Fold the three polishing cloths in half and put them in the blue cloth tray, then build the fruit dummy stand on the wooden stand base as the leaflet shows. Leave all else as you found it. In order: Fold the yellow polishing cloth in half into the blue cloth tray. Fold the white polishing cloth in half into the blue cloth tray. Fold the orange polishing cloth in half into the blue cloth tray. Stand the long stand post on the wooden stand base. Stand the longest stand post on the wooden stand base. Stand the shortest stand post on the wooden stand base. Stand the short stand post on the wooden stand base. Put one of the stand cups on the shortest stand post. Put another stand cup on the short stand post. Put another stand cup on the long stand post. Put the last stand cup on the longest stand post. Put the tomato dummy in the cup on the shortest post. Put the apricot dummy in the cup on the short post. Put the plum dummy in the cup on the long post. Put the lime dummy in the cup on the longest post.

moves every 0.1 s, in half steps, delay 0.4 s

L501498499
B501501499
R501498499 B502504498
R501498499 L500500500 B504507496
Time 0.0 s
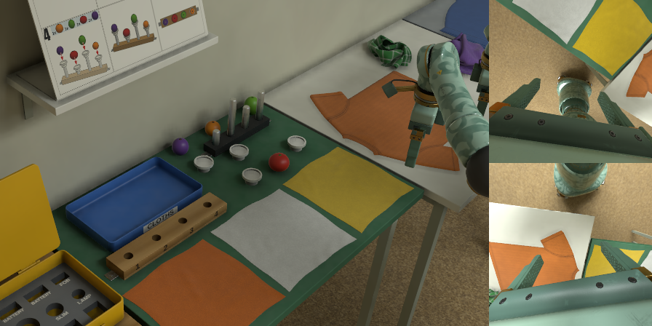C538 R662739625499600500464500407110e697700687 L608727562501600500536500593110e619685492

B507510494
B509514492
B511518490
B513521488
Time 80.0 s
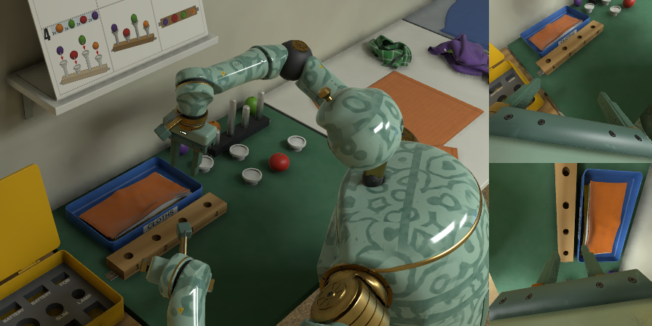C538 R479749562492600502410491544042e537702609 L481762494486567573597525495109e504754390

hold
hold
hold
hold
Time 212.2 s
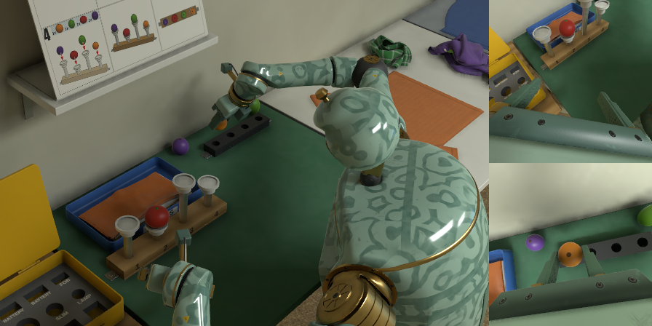C538 R498772645462586533567500575042e591722634 L481762492483567572597525499109e508754388

R503472419
R499476418e460474500
R495480416e452472497
R492482416
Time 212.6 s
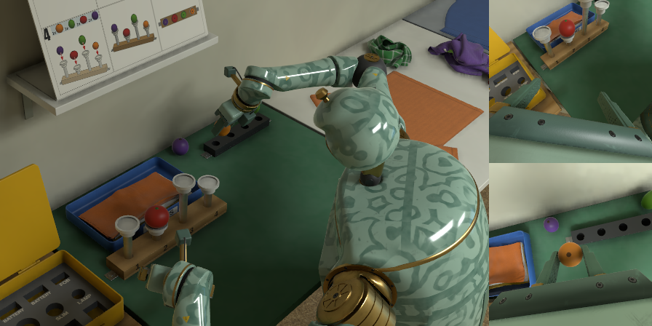C538 R500766628462586533567500575042e590721634 L481762492483567572597525499109e508754388

R489486416
R489486416
R489486416
R488488417
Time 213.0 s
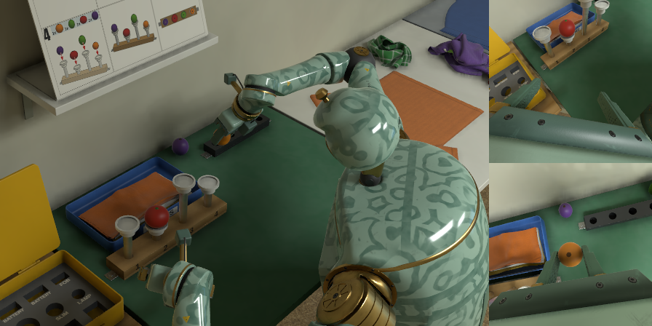C538 R500761611462586533567500575042e582716634 L481762492483567572597525499109e508754388

R485494420
R484502431
R485512444
R488518460
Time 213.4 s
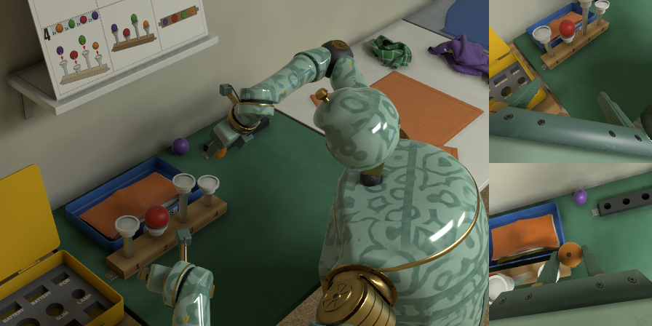C538 R498758593463587533567500575042e567711631 L481762492483567572597525499109e507754388

R492522475
R496514490
hold
hold
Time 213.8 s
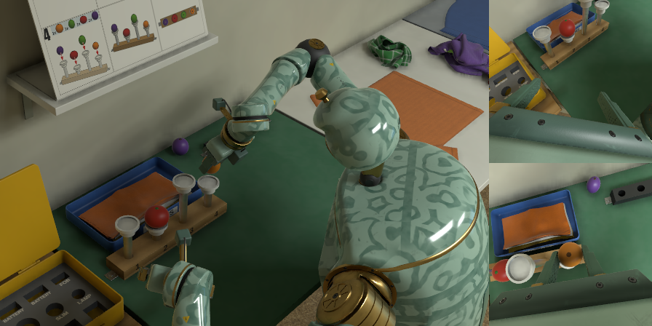C538 R494760579463587533567500575042e552708624 L481762492483567572597525499109e507754388

hold
R501504499
R501510499
R501512499
R501512501
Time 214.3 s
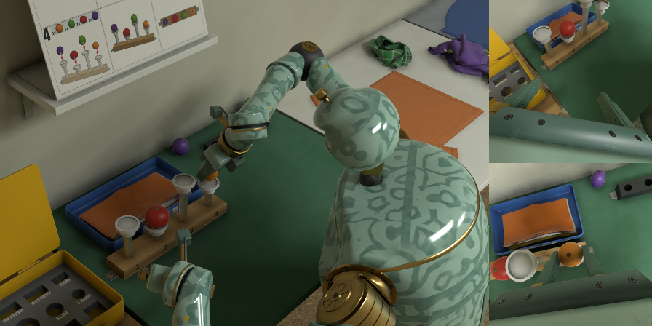C538 R494762577463587533566500575042e548709623 L481762492483567572597525499109e508754388

R501510501
R501508499
R501506499
R500504500
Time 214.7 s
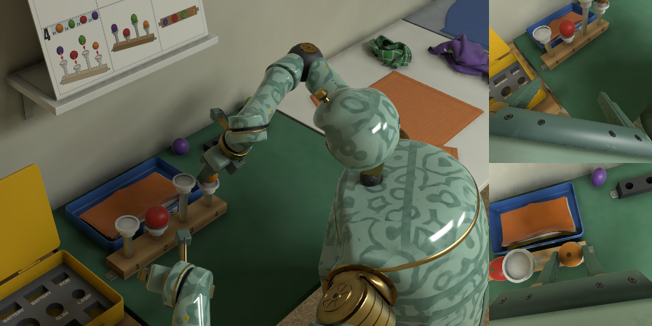C538 R494764577463587533566500575042e548710623 L481762492483567572597525499109e508754388

hold
hold
hold
hold
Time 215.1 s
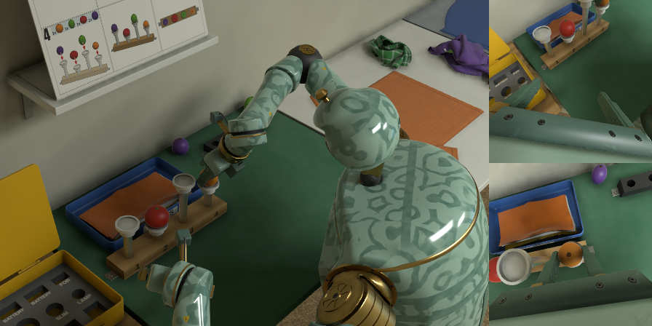C538 R494766577463587533566500575042e548711623 L481762492483567572597525499109e508754388

R503498500500500500512
hold
R500498500
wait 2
R503494497
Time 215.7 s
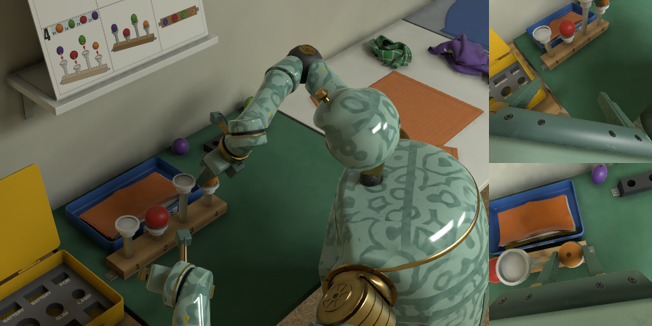C538 R494766577463587533566500575054e548711623 L481762492483567572597525499109e508754388

R506486495500500500503
R509474492
R513462488
R518450487
R518446484e503460492
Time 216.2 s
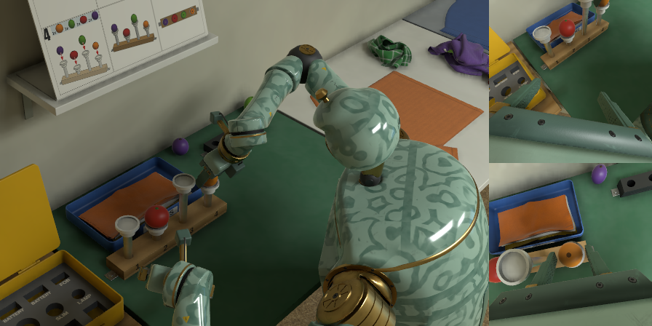C538 R494766577463587533566500575054e548711623 L481762492483567572597525499109e508754388

R512464489
hold
hold
hold
